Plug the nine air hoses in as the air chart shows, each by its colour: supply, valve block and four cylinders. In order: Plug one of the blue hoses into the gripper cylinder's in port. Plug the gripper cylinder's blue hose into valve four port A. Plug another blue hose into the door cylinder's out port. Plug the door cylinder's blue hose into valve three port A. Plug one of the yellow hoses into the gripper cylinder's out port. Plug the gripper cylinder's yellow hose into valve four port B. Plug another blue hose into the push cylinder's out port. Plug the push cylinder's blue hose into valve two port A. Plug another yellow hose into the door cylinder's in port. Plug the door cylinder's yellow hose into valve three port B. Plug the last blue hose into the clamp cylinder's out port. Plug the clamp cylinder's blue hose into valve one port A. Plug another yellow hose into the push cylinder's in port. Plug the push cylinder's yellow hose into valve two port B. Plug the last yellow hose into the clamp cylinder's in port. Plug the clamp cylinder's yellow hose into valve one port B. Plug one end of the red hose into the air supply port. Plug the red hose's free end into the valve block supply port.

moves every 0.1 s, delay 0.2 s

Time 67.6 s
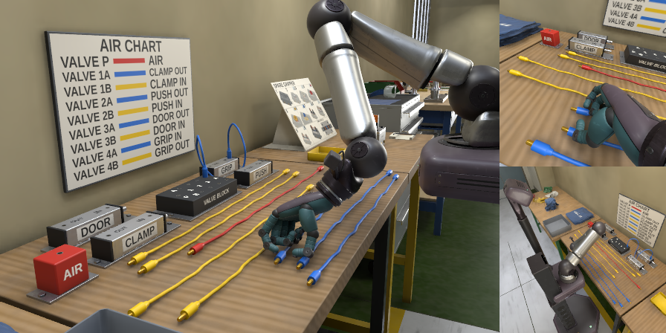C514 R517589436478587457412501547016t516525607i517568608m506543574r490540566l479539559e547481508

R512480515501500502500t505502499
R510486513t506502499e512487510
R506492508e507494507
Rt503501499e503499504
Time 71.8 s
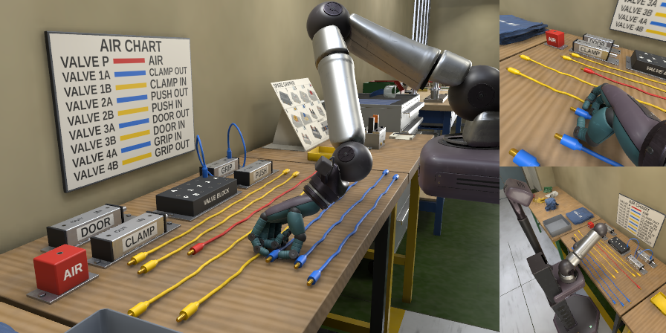C514 R511592439480588457408498539005t518533607i518562609m506543574r490540566l478539560e547483511

Rt500500498i500496498
Rt501509495i502490494m500500497r500500498l501500498
Rt502516492i503485491r500500497
Rt502516492i503484491m500500497l501500497
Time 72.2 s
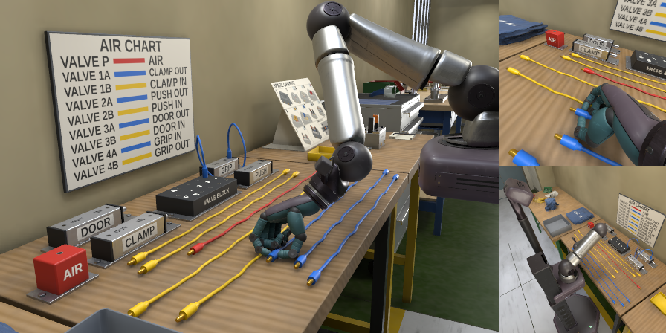C514 R511592439480588457408498539005t518532606i518559608m506543574r490540566l478539560e547483511

Rm500500497r500500497
Rt502516492m500500497r500500497l501500497
Rm500500497r500500497
R502498500i503483490m500500497r500500497l500500498
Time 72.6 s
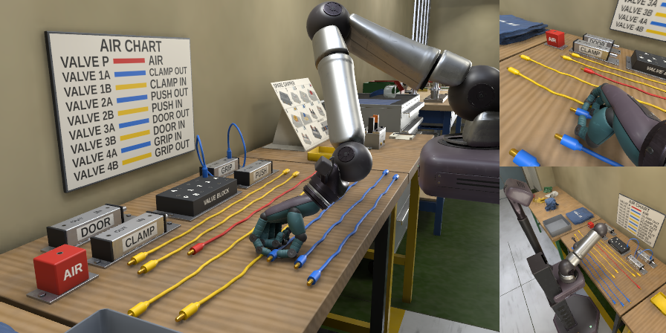C514 R511592439480588457408498539002t518534605i519558608m507544570r490540563l479539557e547483511

R501489500m500500497r500500497l500500498
R499477500500500500500
R488467502504498501500t502517491m500500497r500501498l500501498e519468498
R477464503508496502500e521462491
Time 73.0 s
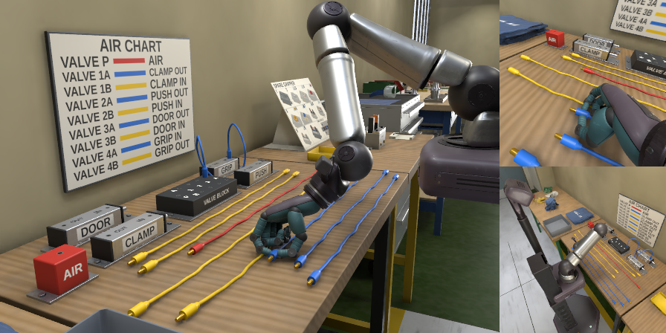C514 R511591439480588456408498539001t518534606i519558608m507544566r490540559l479539554e547482511

R466469504513493503500e518466483
R460476503517491503500m500501499r499501499l500501499e512472475
R458483502519490503500
R457485503520490503500
